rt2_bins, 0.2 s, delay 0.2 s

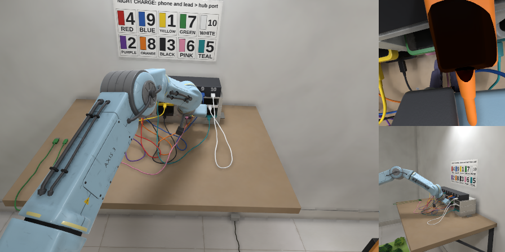R 842 59 56, 57 22 -79, 36 -93 0, 12. Camera 15 -242 609, 78 27 -56, 36 -93 5

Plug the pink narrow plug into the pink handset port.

0 126 127 131 128 128 128 162
